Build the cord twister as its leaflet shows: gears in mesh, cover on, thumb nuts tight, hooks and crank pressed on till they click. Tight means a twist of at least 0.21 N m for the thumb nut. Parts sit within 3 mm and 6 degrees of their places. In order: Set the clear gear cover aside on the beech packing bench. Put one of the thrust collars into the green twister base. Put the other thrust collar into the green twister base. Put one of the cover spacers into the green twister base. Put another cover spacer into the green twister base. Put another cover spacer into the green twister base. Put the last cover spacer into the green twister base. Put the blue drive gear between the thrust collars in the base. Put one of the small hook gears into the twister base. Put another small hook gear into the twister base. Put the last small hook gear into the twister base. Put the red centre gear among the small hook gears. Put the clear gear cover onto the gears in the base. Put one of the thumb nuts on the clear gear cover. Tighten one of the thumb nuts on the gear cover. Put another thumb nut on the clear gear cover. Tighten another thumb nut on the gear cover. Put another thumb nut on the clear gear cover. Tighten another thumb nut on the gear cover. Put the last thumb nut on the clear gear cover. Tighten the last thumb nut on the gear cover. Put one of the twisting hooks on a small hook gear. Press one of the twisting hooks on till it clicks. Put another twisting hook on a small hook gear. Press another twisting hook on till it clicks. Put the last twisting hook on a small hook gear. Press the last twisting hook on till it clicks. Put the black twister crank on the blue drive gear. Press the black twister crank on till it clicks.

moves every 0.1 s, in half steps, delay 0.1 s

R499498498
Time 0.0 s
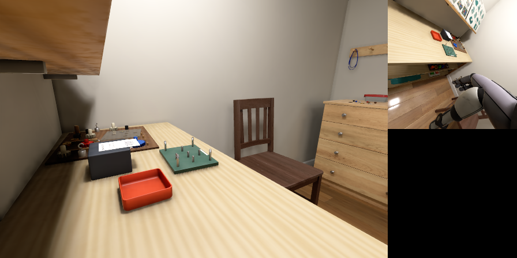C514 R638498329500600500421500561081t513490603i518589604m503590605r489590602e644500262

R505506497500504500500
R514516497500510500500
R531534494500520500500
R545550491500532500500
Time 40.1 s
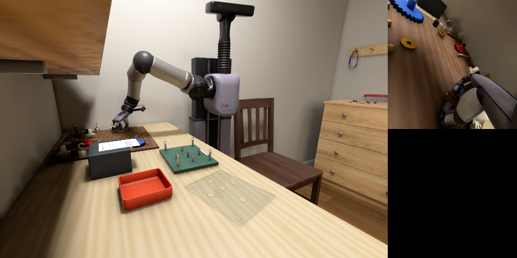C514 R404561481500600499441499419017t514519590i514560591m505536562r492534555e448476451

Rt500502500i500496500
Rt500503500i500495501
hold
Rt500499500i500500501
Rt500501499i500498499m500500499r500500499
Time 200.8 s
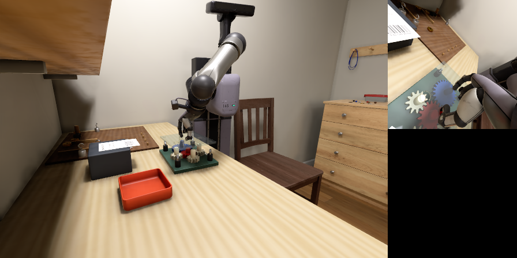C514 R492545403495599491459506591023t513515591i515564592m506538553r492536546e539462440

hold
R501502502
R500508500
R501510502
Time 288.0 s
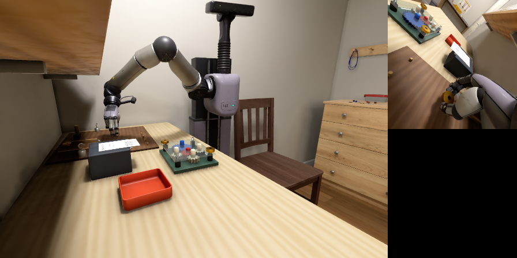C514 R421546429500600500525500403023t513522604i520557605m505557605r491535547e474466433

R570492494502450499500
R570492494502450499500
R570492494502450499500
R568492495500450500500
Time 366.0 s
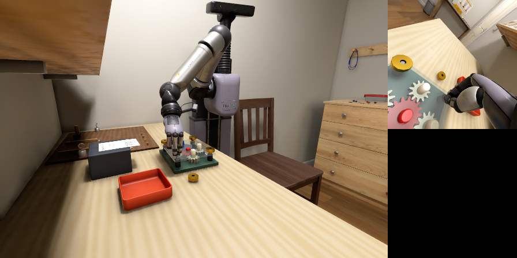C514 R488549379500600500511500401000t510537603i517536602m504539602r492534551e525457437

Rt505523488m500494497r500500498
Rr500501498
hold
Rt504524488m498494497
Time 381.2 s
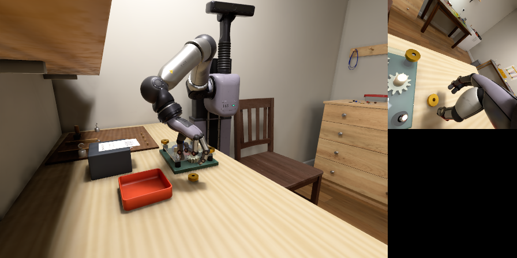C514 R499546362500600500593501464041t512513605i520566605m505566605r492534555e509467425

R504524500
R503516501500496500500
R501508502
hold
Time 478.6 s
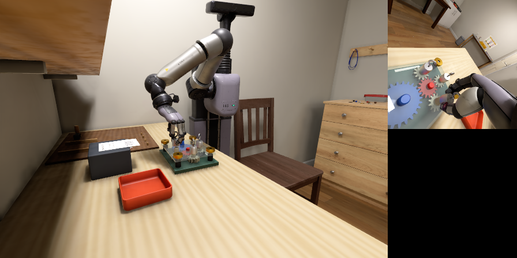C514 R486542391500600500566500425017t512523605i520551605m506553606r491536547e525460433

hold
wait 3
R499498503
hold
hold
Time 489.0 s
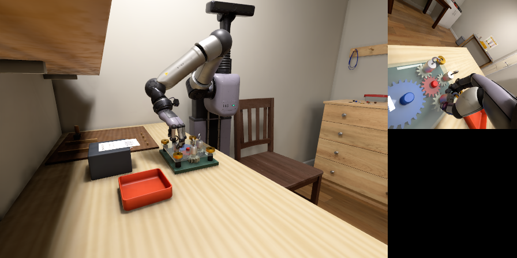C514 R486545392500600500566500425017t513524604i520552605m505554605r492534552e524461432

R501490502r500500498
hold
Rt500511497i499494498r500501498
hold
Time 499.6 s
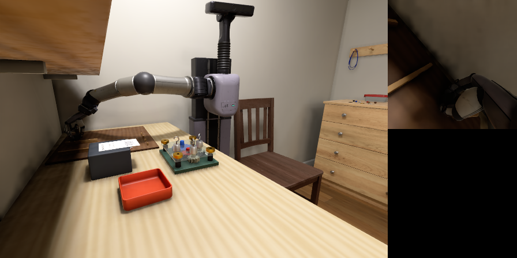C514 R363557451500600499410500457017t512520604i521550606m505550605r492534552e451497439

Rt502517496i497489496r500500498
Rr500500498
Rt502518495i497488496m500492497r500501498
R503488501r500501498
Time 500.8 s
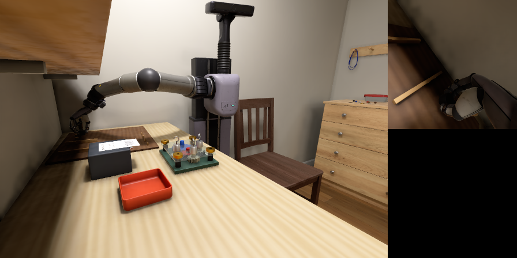C514 R374550447499600500418499443016t512520604i522549606m505549605r492536547e457494434

R622486461502450499500
R622486461500450500500
R622486461499448498500
R622486461499448498500e567486468
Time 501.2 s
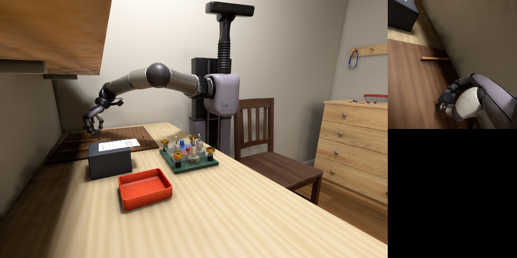C514 R393548441499600500437499422016t513520604i522549606m505549605r492536547e468490426

R624486460501448497500e571492468
R625486462502448499500
R623486463502448499500
R622488461499448498500
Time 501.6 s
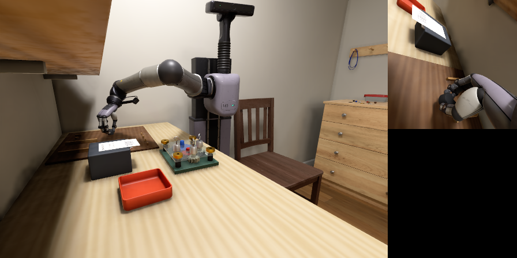C514 R413546434499600500462500408016t513520604i522549606m505549605r492536547e480488421

R622488461499448498500
R621488459501450497500
R621486459501450497500e591476496
R621486459501448497500e591464505
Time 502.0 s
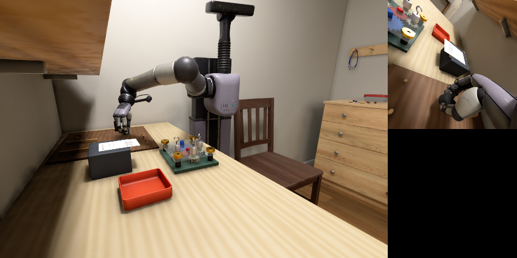C514 R432544428499600500490500401016t513520604i522549606m505549605r492536547e494486417

R619486460501448497500e593460511
R619486460500448500500e594450522
R620486462500450500500i496487495m500494497e597456527
R623486463500450500500
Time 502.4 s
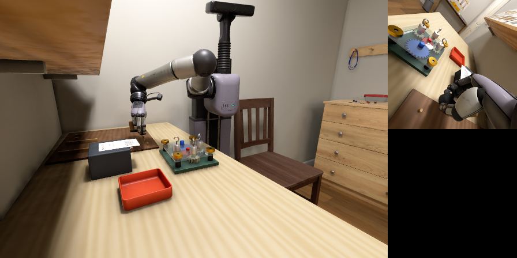C514 R452542421499600500519500402016t513520604i522549606m505549605r492536547e509480419

R624486464502450499500
R624488464502448499500e596470546
R624486464501448497500e591464555
R615490469499452498500e574454560
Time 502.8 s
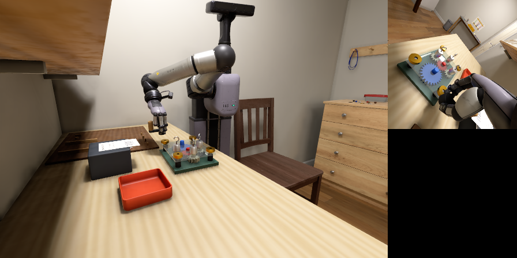C514 R472540415499600500546501411016t513520604i521549606m506549605r492536547e526476424

R600496475500460500500e555452559
R576508481500470500500e529456546
R547518490500480500500e508470527
R523520497e495480512
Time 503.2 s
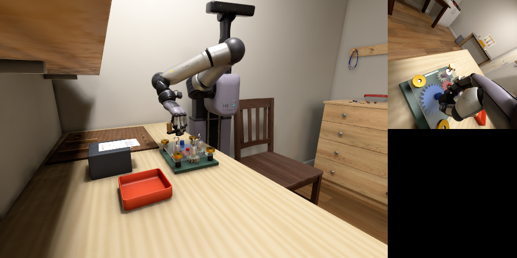C514 R488541410499600500564501423016t513520604i521549606m506549605r492536547e537468434

R509516500e489484504
R504510500e486482503
R502504499e485482506
Re489484506
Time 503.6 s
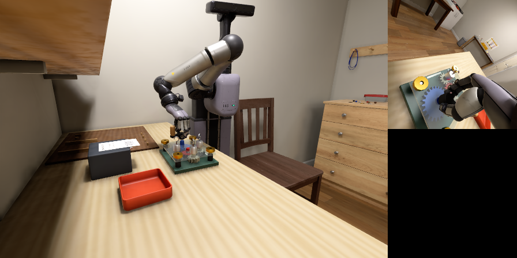C514 R489543410500600500566501425016t513520604i521549606m506549605r492536547e536465435

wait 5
R501500502
hold
hold
R501498502496500500500
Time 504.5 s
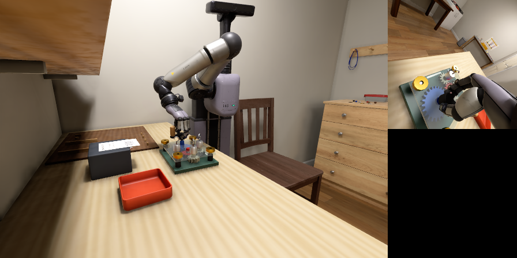C514 R489544410500600500566500425016t513520604i521549606m506549605r492536547e534463436

R501498502494500501500
R503498501489500501500e494490506
R503498501489500501500e489484508
R503500501489500501500t502518495i496486494m499495498e485478510
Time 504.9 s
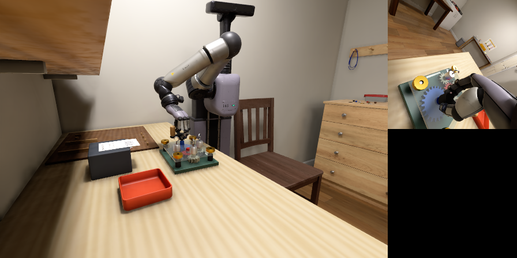C514 R489544410499600497566498425016t513520604i521549606m506549605r492536547e534463436

R503498501489500501500
R503500501489500501500
R502500499491500500500e490490503
R501502497
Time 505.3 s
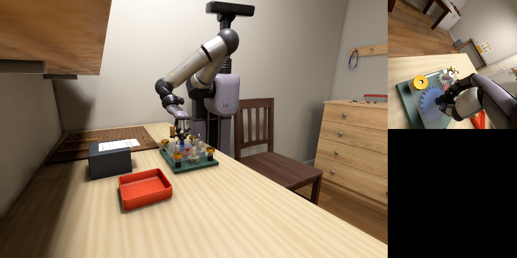C514 R489544409499600491566494426016t513520604i520549606m505549605r492536547e532460438

R498506496
R498506501498500501500
R501504506
R507502508
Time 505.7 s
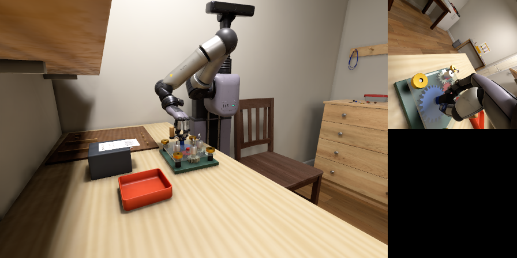C514 R489545409499599489566492426016t513520604i520549606m505549605r492536547e530459437

R509502504
R508502498
R503500494
R499500494
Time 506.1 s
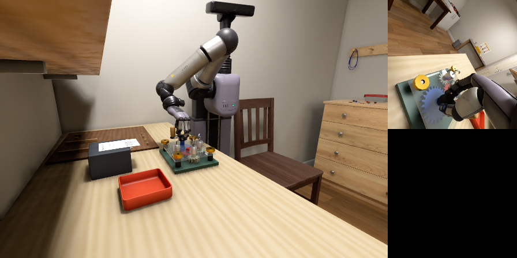C514 R490545409499599488566492426016t513520604i520549606m505548605r492536547e531459437

R494500497
R496502500
R499506503t501519495
R503508505
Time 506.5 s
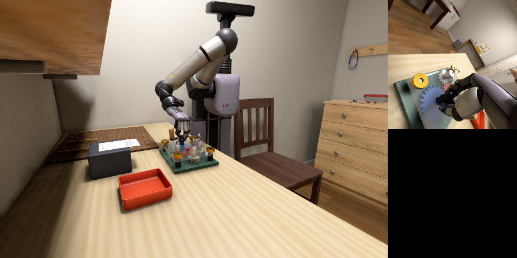C514 R489545409499599489566492426016t513520604i520549606m505548605r492536547e530459437

R503510505
hold
hold
hold
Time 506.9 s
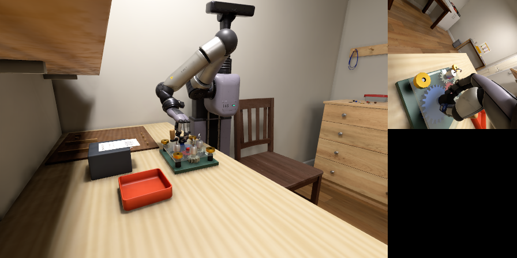C514 R489547409498599488566492426016t512520604i520549606m505549605r492536547e530460436

R502504504
R501506502t502515497i498489496m500496498
R501506502t501505499i499496499m500498499
Rt500499500i500501500m500501500
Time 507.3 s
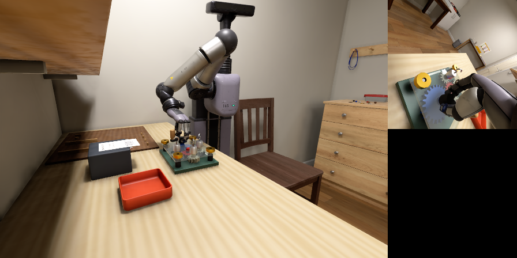C514 R490547409498599488566492426017t511520604i519550606m505549605r492536547e530460436

Rt500498500i500502500m500502500
Rt500496500i500503500m500503500
Rt500496500i500503500m500504500
Rt501497500i500509499m500508500r500499504
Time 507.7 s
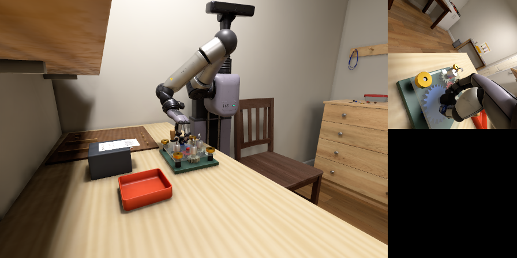C514 R489548409498599489566492426023t511517604i520553606m505553605r492536547e530461436

Rt501502500i500506499
Rm501504500r500499505
R501492502504498498500t501503500r500499504
R501484502506498499500r500499504
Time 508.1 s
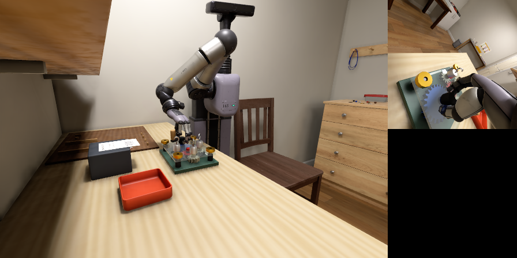C514 R489548409498599489566493426029t512518604i520559605m505559605r492534552e530461436

R500476500511498499500
R500470500515500499500
R500470500515500499500
R500476500513500500500
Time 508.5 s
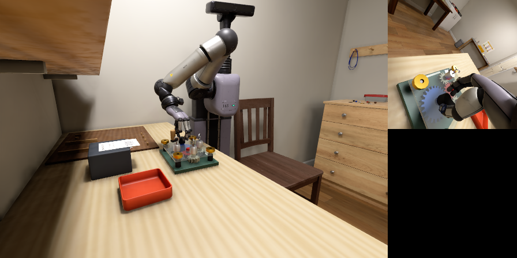C514 R489544409500600495567497426028t513519604i520560605m505559605r492534555e531459437

R501484502
hold
hold
Rt500503500i500496500m500496500
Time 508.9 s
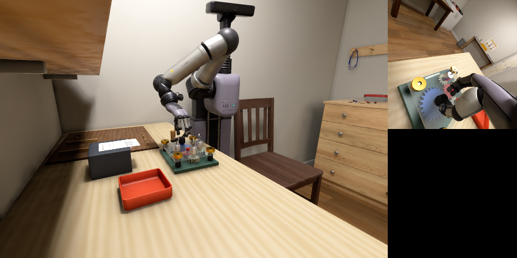C514 R489542409500600500567500426028t513519604i520560605m505559605r492534555e532459438

Rt500504500m500495500
Ri500496500m500495500
Rt500503500i500496500m500495500
Rt500503500i500496500m500495500
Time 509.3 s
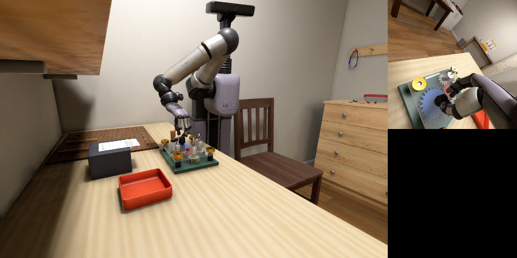C514 R489542409500600500567500426020t513522604i520555605m505554605r492534555e532459438

Rt500503500i500495500m500495500
Rt500503500i500495500m500496500
Rt500503500i500496500
Rt500503500
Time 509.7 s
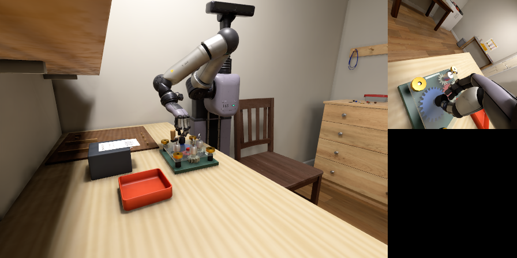C514 R489542409500600500567500426011t513526604i520549605m505549605r492534555e532459438

Rt500503500
Rt500504500
Rt500501500i500499500m500498500
Rt500507498i499495499m499495498r500500499
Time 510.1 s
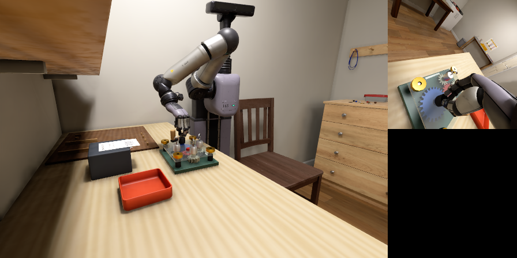C514 R489542409500600500567500426006t513530604i520548605m505548605r492534555e532459438

Rt500502499i500499499m500499499r500500501
Rt500509497i499496498m500497498r500500499
R502506499t499498501i501503501m500503501r500500501
R502512499
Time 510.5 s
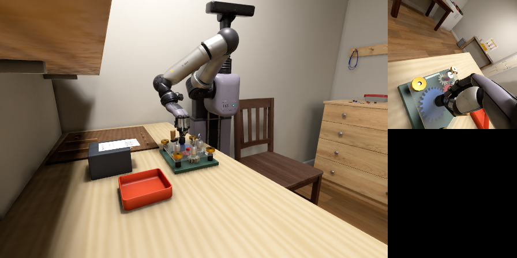C514 R489542409500600500567500426000t513535602i519545604m505544604r492534555e532459438

R503518501
R501520502t500498501
R499526503
R499532503
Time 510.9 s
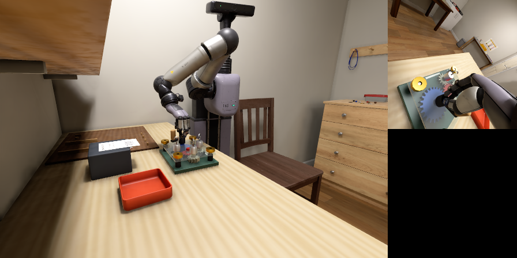C514 R489543409500600499567499426002t512532604i520546605m505547605r492534556e531459438

R498532501
Rt501497502i500502501
Rm501500501
R500532500i500502501
Rt501495501
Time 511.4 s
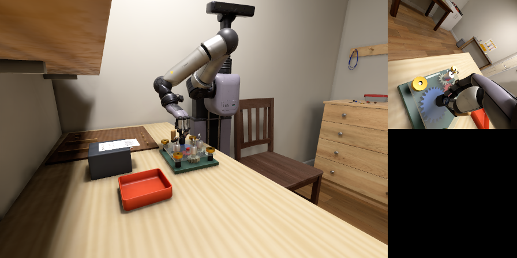C514 R489543409500600498567499426001t512534604i520547605m505547605r492534556e531459437

Rm500501500
R500526500t501494501
R498516501i501503501
R498504501t502495502
R498496501t502494502i501504501
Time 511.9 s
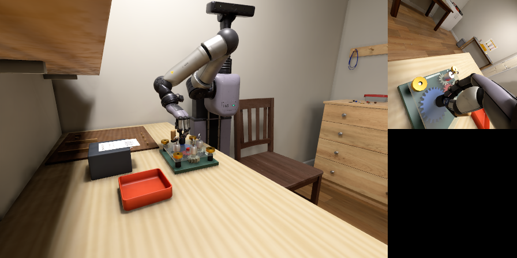C514 R490543409500600499567499426002t512532604i519546605m506547605r492534556e531459437

R498492501t502484502i501514501m500511501
R501492502t501477501i501520500m500514500
R501492502t500486499i500513499m500511500
Rt499498499i499503500m500504500
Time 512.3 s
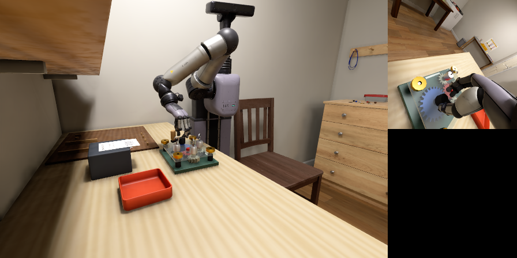C514 R489542409500600500567500426032t514516606i521562606m506558605r492534556e532459438

Rt499504499i499498500m500501500
Ri500497500
R503504501
R503512501i500499500
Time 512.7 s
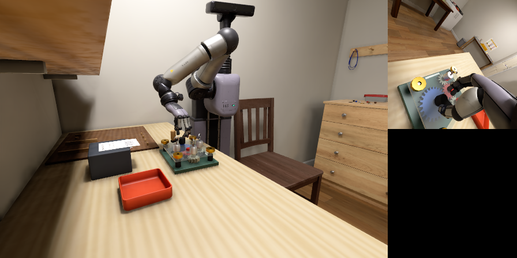C514 R489542409500600500567500426031t513517604i520561605m506561605r492534556e532459438

R501522502
R501526502
R501522502
R501514502
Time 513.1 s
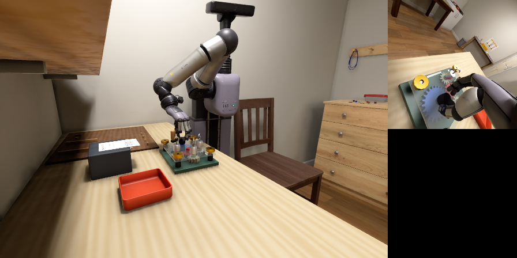C514 R489545409500600500567500426030t513518604i520561605m506561605r492534556e531460437

hold
hold
Rt500504500i500495500m500495500
hold
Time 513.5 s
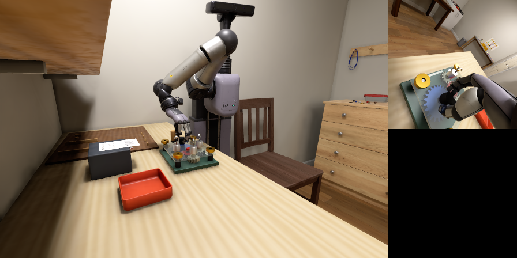C514 R489547409500600500567500426030t513518604i520560605m506561605r492534556e530460436

Rt500504500i500495500m500495500
Rt500504500i500495500m500495500
Rt500504500i500494500m500495500
Rt500501500i500499500m500499500
